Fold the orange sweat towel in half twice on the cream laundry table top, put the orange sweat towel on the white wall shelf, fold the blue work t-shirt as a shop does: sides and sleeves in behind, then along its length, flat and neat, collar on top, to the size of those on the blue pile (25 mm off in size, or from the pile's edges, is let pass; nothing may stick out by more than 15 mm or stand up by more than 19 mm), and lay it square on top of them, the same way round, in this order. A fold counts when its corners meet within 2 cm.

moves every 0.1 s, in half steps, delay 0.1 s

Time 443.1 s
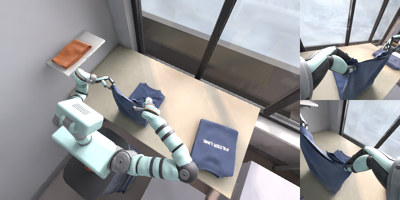C563 R482706348457589514538505592000t512531606i516543606m504541606e531673257 L432706380558559444433495426001t512468604i518455605m503454604e361748395

R500524500498498501500 L500524500498502501500
R500526500 L498526501498500501500
R498528501498500501500 L498528501
R497528499 L498528501
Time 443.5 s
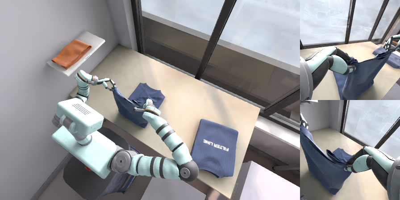C563 R483711348456589512537506593000t512531606i516543606m504541606e532674257 L432712380558559443433494426001t512468604i518455605m503454604e360752392

R499518498 L497518499e505522482
Le507508492
L499498498
hold
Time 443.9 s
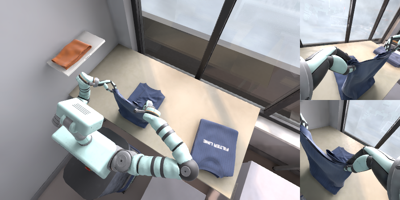C563 R483716348455589512537507592000t512531606i516543606m504541606e532675258 L432716380558559443433494426001t512468604i518455605m503454604e360757388

hold
hold
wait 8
R505508511 L507506510508500512500
R512518523 L514514520517502521500
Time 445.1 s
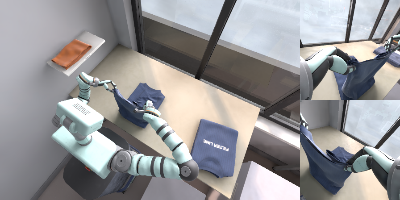C563 R483716348455589512538507592000t512531606i516543606m504541606e532675258 L432716380558559443433494426001t512468604i518455605m503454604e360757388

R516522528 L517520525521502523500e509472522
R515524526 L516522528520500521500
R515524526502502499500 L517520525519502520500t502485494
R513524527e504508527 L516522523519502520500
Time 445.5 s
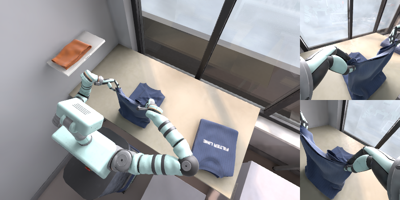C563 R486721354455589511537507593000t512531606i516543606m504541606e534678263 L436721386546575452433493426001t512468604i518455605m503454604e361751393

R513526527e503504528 L515524526518500518500
R516526528e504512530 L518524527514500515500
R517528530e507520528 L519526529513502513500
R517530530e504518531 L519528529513502513500
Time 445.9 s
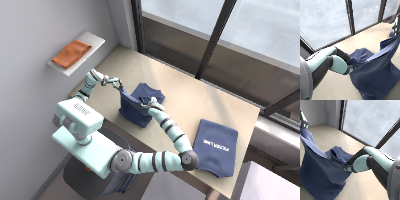C563 R490727361456589512538507592000t512531606i516543606m504541606e535679268 L439728392534586461433492426001t512468604i518455605m503454604e364748395

R518530531500500500500 L521528528513500512500
R518530531 L519528529513500512500e530514488
R518530531500500500500 L520532530510500511500e533518486
R521532532 L521532532508500512500e532516484
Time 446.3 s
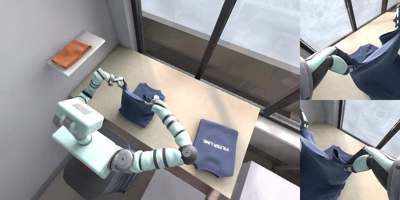C563 R494735368455589511538507592000t512531606i516543606m504541606e536683275 L444735400524592469433492426001t512468604i518455605m503454604e370750393

R521534534498500501500 L521532532508500512500
R520534535 L521534532507500510500
R520536535498502501500 L521536534506502508500
R519534533 L521534532505502506500
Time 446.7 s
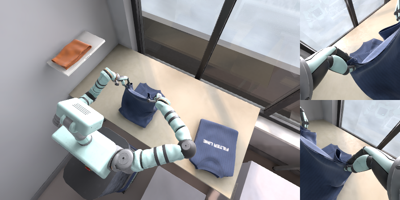C563 R499743376454588510537509592000t512531606i516543606m504541606e536688282 L449743408516595473434490426001t512468604i518455605m503454604e376752390

R512520519 L512518519
hold
L496496497
hold
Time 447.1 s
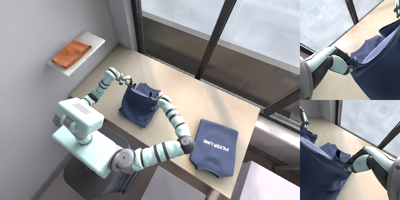C563 R502748381454588509538510592000t512531606i516543606m504541606e536692286 L452748412513596475433489426001t512468604i518455605m503454604e379754388

hold
hold
hold
hold
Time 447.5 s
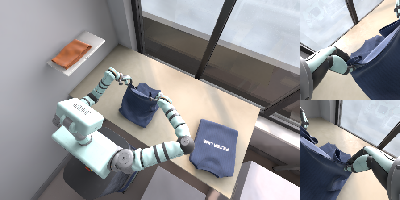C563 R502748381454588510538509592000t512531606i516543606m504541606e536692286 L452748412513596475433490426001t512468604i518455605m503454604e379754388

hold
hold
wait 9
R506512513498500501500 L509510513498500501500e516506492
R516526528496500502500 L519526529497500499500
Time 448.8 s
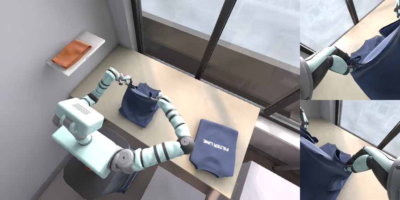C563 R502748381454588510538509592000t512531606i516543606m504541606e536692286 L452748412513596475433490426001t512468604i518455605m503454604e379754388

R521530532495498503500 L522532531496498500500
R520530530496500502500 L520530530496498500500
R518530527496500502500 L519528529496500500500
R517528525496500502500 L519526529496500500500
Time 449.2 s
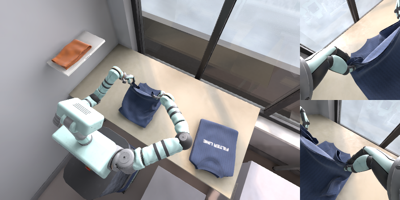C563 R506755388452588506537514592000t512531606i516543606m504541606e535697292 L456755419513595472434487426001t512468604i518455605m503454604e383755386

R517528525496502502500 L519526529496498500500
R517526525496502502500 L518528527496498500500
R517528525496500502500 L518528527496500500500
R515528526496500502500 L519528529493500499500
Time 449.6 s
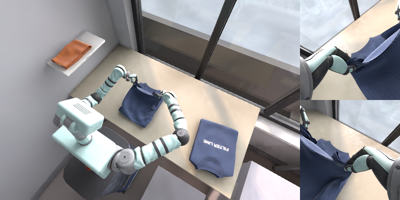C563 R510762394450587503537518591000t512531606i516543606m504541606e533703299 L461762426512594468434483427001t512468604i518455605m503454604e386753387

R515528526495500503500 L517528530493498499500
R517526525495500503500 L516528528494498501500
R515526521495502503500 L514526524494498501500
R512524521495502503500 L512524521494498501500
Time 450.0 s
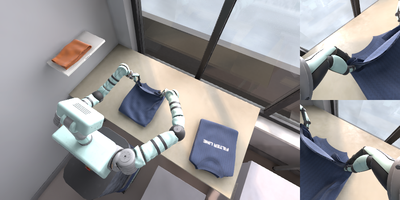C563 R514769400448585499536523591000t512531606i516543606m504541606e529710306 L465769432511592462434478428001t512468604i518455605m503454604e390749388

R511522517496500502500 L511522517495500503500
R506522513496500502500 L509520513496500502500
R504520507496502502500 L505518511496500502500
R503514505496502502500 L504514509
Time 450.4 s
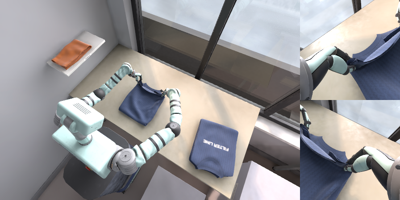C563 R517775404446584496535527590000t512531606i516543606m504541606e524716312 L468775436510590457435473429001t512468604i518455605m503454604e395744389

R501506502498500501500 L502506504
L497498499500498500500
L496496497
L498496496500500500500
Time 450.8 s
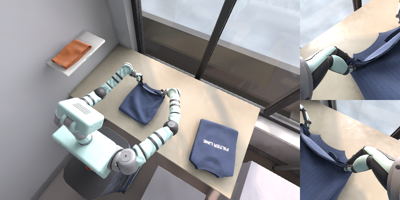C563 R517778405445583495535529589000t512531606i516543606m504541606e522718315 L469778438509589456435472429001t512468604i518455605m503454604e396741390

hold
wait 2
L496496497
R498496496 L496496496
hold
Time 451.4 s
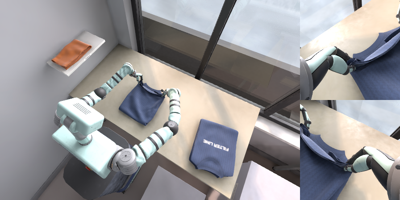C563 R517778405445583495535529589000t512531606i516543606m504541606e522718314 L469778438509589456436472429001t512468604i518455605m503454604e396742390

hold
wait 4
R498496496498500501500 L496496497498500501500
R497498495495500503500 L495498498495500503500
R500498496493500504500 L495498498492500506500
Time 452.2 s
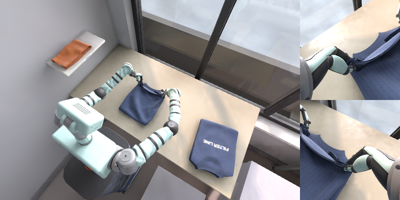C563 R517778405445583494535530589000t512531606i516543606m504541606e522718315 L469778438509589455436471429001t512468604i518455605m503454604e396741390

R500498496491500504500 L496498500492500506500
R499498494490500507500 L496498500492500506500
R499498494492500506500 L495498498492500506500
R497498495493500504500 L494498496493500504500
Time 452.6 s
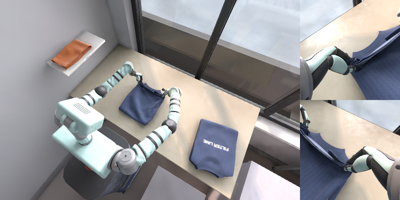C563 R518778404441580489534537586000t512531606i516543606m504541606e519718318 L468778438505586450437463431001t512468604i518455605m503454604e399736391

R500498496493500504500 L493498495495500503500
L494496496
R496496496
hold
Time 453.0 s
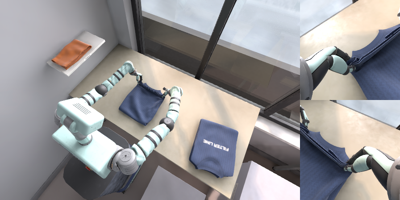C563 R518778404439578485533542585000t512531606i516543606m504541606e516719320 L467778438503584446438459433001t512468604i518455605m503454604e401733391

hold
hold
R498496496
hold
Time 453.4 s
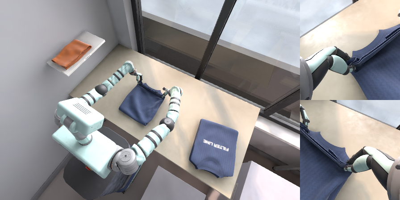C563 R518778403439578485533542585000t512531606i516543606m504541606e517719320 L467778438503584446438459433001t512468604i518455605m503454604e401733391

L495496494
hold
L496496496
hold
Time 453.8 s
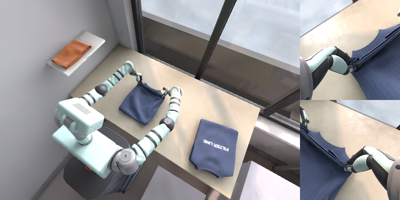C563 R518778404439578485533542585000t512531606i516543606m504541606e517719320 L467778438503584446438459433001t512468604i518455605m503454604e401734391

hold
R499496498504500498500 L498496496502500499500
R500496500506500495500t502518493i500488495m500495497 L499496498505500497500t502490496i499506497m500502499
R500496500506500495500t502506497i501499499m500503499 L500496500507500496500t501498499i499499499m500498500
R501496502507500496500t501504498i501500499 L501496502506500495500t500503501i500495501m500496501
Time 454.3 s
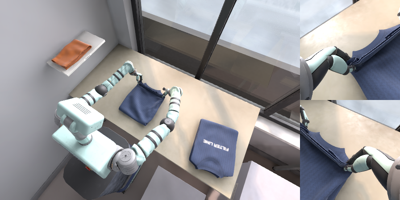C563 R518778404440579487533539586000t511531606i516543606m503541606e517719319 L468778438503585448438461432001t512468604i518455605m503454604e401734391

R500496504507500496500t501498499i502507500m500508499 L501496502506500495500t500507501i500492501m500493501
R499496503506500495500t501500499i501503499m500504499 L501496502507500496500m500496501
R501496502506500495500t501495499i501508499m500508500 L504496503507500496500t500507500i500494500m500495500
R502494504507500496500t500497500i500503500m500503501 L504494503506500495500t500502500i500499500m500499500
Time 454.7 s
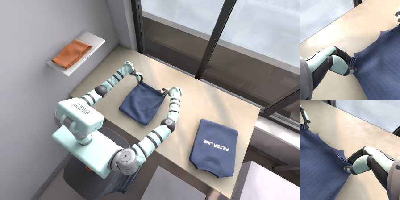C563 R519778406443582491534534588005t513531604i518548605m503548605e518719318 L469779439506588452437466430013t512473605i518448606m503448605e399736391

R502494504507500496500t500493500i500507500m500507500 L504492503506500495500t500505500i500496500m500495500
R500494504507502496500t500496500i500503500m500503500 L502494504506500495500t500502500i500498500m500498500
R501494506507502496500t500492500i500507500m500508500 L502494504506500495500t500505500i500495500m500495500
R503494505506500495500t500497500i500502500m500503500 L502494504507500496500t500502500i500498500m500498500
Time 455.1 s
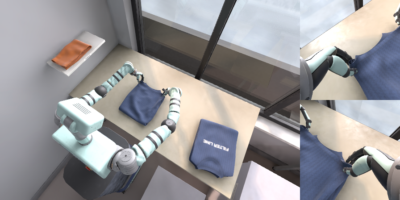C563 R520778407445584495536528589017t513525604i518555605m503554605e519719318 L470778441509589456435472429022t512478604i518444606m503444605e399737391

R503492505506500495500t500493500i500506500m500507500 L502494504507500496500t500505500i500495500m500495500
R501492506507500496500t500497500i500502500m500502500 L503492505506500495500t500502500i500499500m500499500
R503492505507500496500t500493500i500506500m500506500e495498507 L504492504506500495500t500506500i500495500m500495500
R503490505508500494500t500497500i500503500m500502500e496496504 L502490504507500496500t500502500i500499500m500498500
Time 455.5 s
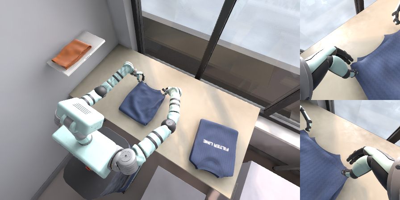C563 R521778410448585500536523590029t513519604i518560605m503561605e519719318 L471777443512591461435478428030t512482604i518439606m503440605e399737391

R500482500508500494500t500493500i500507500m500506500e504494496 L498484501507500496500t500506500i500494500m500493500
R499474494509500496500e513488487 L495476498508500494500
R497468490509500496500 L493468495510500493500
R497464490511500495500 L490464494510500493500
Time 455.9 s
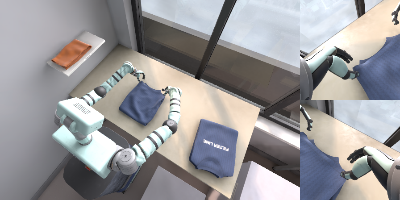C563 R522775410451587505537516591041t513512604i518566605m503566605e521717316 L472775444515593466434484427040t512487604i518434606m503433606e397739391

R499464489512500492500 L490464494510500493500
R499464489510500493500 L491464496510500493500
R498466492509500496500 L492468497510500493500
R499472494509500496500 L492474497509500496500
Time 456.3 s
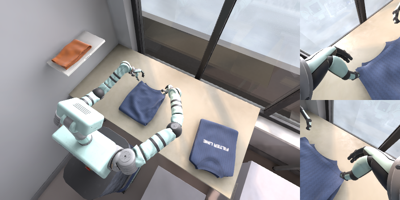C563 R523768409456589512538506592044t513511604i518568605m503567605e526711310 L470767444520594474433494426043t512488604i518433606m503432606e392744391

R500484496 L494486496
hold
L499496498
hold
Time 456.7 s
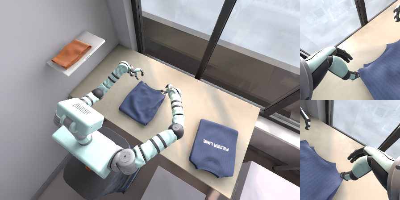C563 R523764409458589516538502592044t513511604i518568605m503567605e528709308 L470764444522595478433498425043t512488604i518433606m503432606e391745390

hold
hold
L499496498
hold
hold
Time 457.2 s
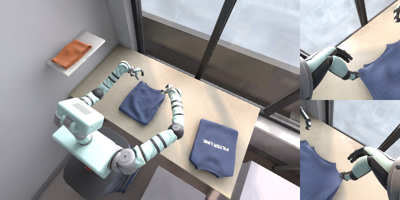C563 R523764409458589515538502592044t513511604i518568605m503567605e528709308 L470764444522595478433498425043t512488604i518433606m503432606e391745391

hold
L499496498e496490509
Le478478522
L497496499501500497500e465466533
Le465458533
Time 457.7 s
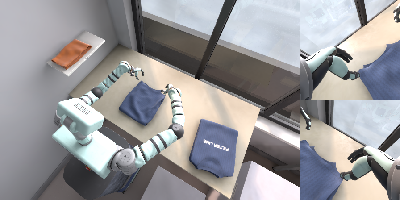C563 R523764409458589515538502592044t513511604i518568605m503567605e528709308 L470764444522595478433498425043t512488604i518433606m503432606e388743393

R496496497 Le471454532
Le477450529
L497496499e482448527
Le488446521
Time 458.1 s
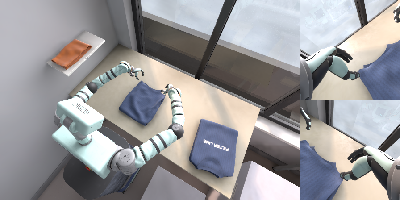C563 R523764409458589515538502592044t513511604i518568605m503567605e528709307 L470765444523595478433499426043t512488604i518433606m503432606e380733400

Le494444519
Le498454514
L496496497498500501500
hold
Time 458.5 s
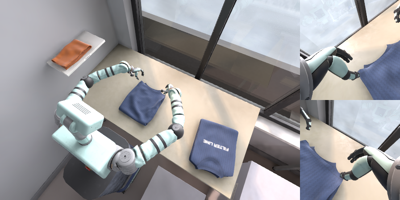C563 R523764409458589515538502592044t513511604i518568605m503567605e528709307 L470764444523595478433499425043t512488604i518433606m503432606e377722404

hold
hold
hold
Re496518502
R496496497e496540500
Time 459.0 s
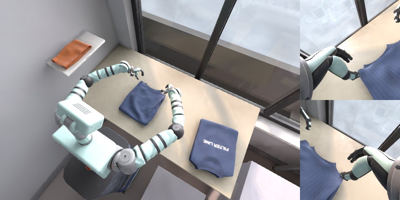C563 R523764409458589515538502592044t513511604i518568605m503567605e528709307 L470764444522595477433498425043t512488604i518433606m503432606e377721404

Re495552498
Re491556500
Re486558503
Re482556504
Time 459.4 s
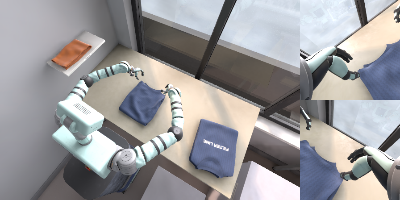C563 R523764409458589515538502592044t513511604i518568605m503567605e528719306 L470764444522595477433498426043t512488604i518433606m503432606e377721404

Re478554509
Re474554511
Re473548513
hold
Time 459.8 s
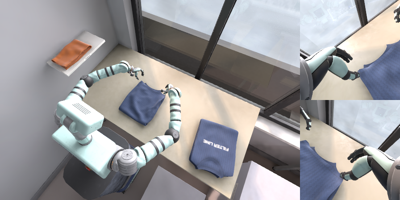C563 R523764408458589515538502592044t513511604i518568605m503567605e524730306 L470764444522595477433498426043t512488604i518433606m503432606e377721404

hold
hold
R490496489499500498500 L497496495502508499500
R481496480497502495500 L497496490504516500500
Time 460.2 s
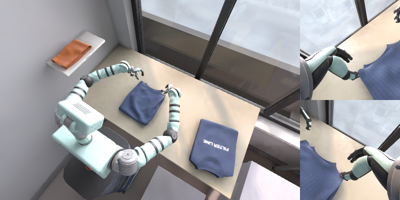C563 R523764409458589515538502592044t513511604i518568605m503567605e522734307 L470764444522595477433498426043t512488604i518433606m503432606e377721404

R479496475498504492500 L498496487506520499500
R478496473499504494500 L498496487506522499500
R475498472497504495500 L498498487504522500500
R475498472495504494500 L498498487504524500500
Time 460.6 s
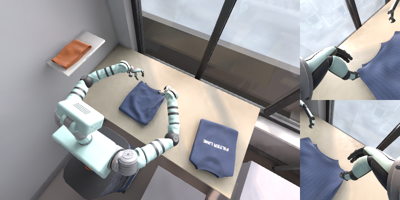C563 R519764404463591515541501591044t513511604i518568605m503567605e525735302 L470764442520596478423501436043t512488604i518433606m503432606e377722404

R475498472495504494500 L498498487506526499500
R472496471496504493500 L497498486506526499500
R471498470496506493500 L497498486506526499500
R471500470496506493500e501508488 L497496486505526497500
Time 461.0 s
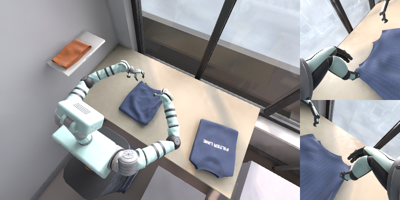C563 R513765398468594514544502590044t513511604i518568605m503567605e527735297 L470765440515597479412503452043t512488604i518433606m503432606e377724404

R471498470496504493500e500508491 L497498486506526499500
R471498468494504492500 L497498486506528499500
R471500468494506492500 L499500485506528499500
R471500468496506491500 L499500485506528499500
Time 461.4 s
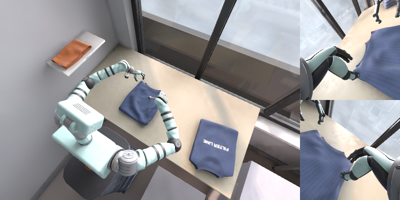C563 R507765391475596512548501588044t513511604i518568605m503567605e528737294 L469765437512597481404506472043t512488604i518433606m503432606e378725403

R470500466496504491500 L496500484506528499500
R470498466496504493500 L496498484506528499500
R467500465495506494500 L496498484507528501500
R467500465494506492500 L497500486507528501500
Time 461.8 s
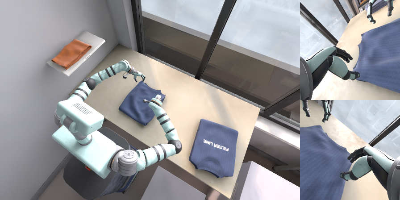C563 R500766383482598511552500585044t513511604i518568605m503567605e528737292 L469766434508598484400508496043t512488604i518433606m503432606e382727402

R466500463496504491500 L499500485506530499500
R466502463496504491500 L498498483506530499500
R467504465494506492500 L498498483506528499500
R468504467494506492500 L496500484506526499500
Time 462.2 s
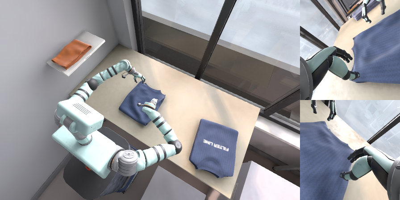C563 R494767376488599508555499583044t513511604i518568605m503567605e528737292 L469766431505599487402508517043t512488604i518433606m503432606e385727401

R469504469496506493500 L497502486506526499500
R471504470496504493500 L499502485506528499500
R475506472494504492500 L497504486507526501500
R478506478495506494500 L496504484507524501500
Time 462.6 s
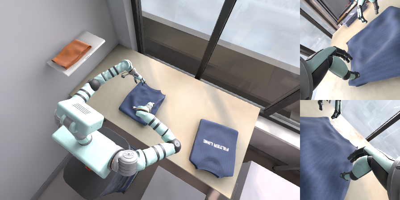C563 R488768369495600506559498581044t513511604i518568605m503567605e527739293 L469767429504599491407507537043t512488604i518433606m503432606e389727400

R481508480496504493500 L497504486506524499500
R483512484497504495500 L496506488504524500500
R487518487498504496500 L497508486504524500500
R489522487498502496500 L497512486506522499500
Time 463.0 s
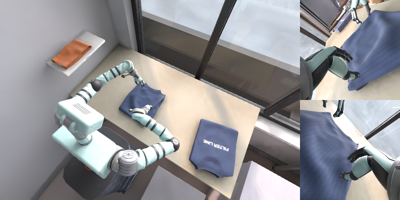C563 R484771365500600503562498579044t513511604i518568605m503567605e525740296 L469769426503600494416505554043t512488604i518433606m503432606e392726398

R491526491 L496530488504518500500
R492526493499500498500 L496546491504516500500
R496516496 L498532492
R498502496
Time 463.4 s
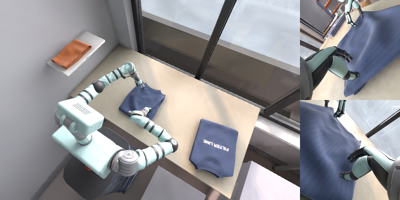C563 R482778363502600502563497578044t513511604i518568605m503567605e523744295 L468778424503600498426503567043t512488604i518433606m503432606e397728396

hold
hold
hold
hold
R500498500
